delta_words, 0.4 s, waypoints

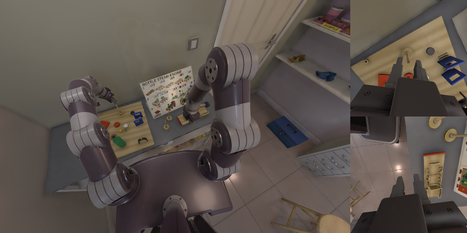R 90 634 356, 1 100 1, -49 0 87, 24. L -455 673 541, 8 97 22, 96 -1 -29, 28. Base. Camera 837, 0 85 52, 100 0 0

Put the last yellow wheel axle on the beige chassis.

R right 0 L right 1 down 45 near 1 tipaway 0 B500500500
